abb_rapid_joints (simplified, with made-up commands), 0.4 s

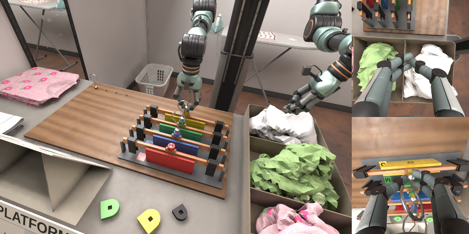R joints 37 -7 50 -6 -86 -84, 600 -168 965, 0 0 -100, 2 100 0, 4, tips 0 -12 144, 12 11 146, -12 9 145. L joints 32 5 68 30 -100 3, 587 181 1046, 1 -42 -91, -100 0 -1, 0, tips 0 6 144, 12 -3 146, -12 -3 146. Torso joints 937. Base. Camera 1177 -65 1397, -74 -18 -64, -29 95 6
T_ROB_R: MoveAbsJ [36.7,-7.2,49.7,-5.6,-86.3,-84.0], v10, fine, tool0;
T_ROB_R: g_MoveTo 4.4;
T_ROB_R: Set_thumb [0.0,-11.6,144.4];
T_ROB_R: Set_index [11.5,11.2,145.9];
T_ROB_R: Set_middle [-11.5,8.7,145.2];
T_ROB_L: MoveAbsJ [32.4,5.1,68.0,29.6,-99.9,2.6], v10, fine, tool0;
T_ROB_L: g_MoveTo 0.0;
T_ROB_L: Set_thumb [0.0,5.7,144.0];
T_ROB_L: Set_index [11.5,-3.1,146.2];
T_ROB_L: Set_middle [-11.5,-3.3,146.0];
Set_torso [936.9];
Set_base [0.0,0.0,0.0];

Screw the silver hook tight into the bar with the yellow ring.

T_ROB_R: MoveAbsJ [36.3,-7.5,50.2,-6.1,-86.5,-30.7], v10, fine, tool0;
T_ROB_R: g_MoveTo 0.0;
T_ROB_R: Set_thumb [0.0,1.3,139.4];
T_ROB_R: Set_index [11.5,0.2,141.9];
T_ROB_R: Set_middle [-11.5,1.0,141.7];
T_ROB_L: MoveAbsJ [32.4,5.2,68.0,29.7,-99.8,2.5], v10, fine, tool0;
T_ROB_L: Set_thumb [0.0,5.4,143.5];
T_ROB_L: Set_index [11.5,-2.1,145.8];
T_ROB_L: Set_middle [-11.5,-2.1,145.5];
Set_base [0.1,0.0,0.0];
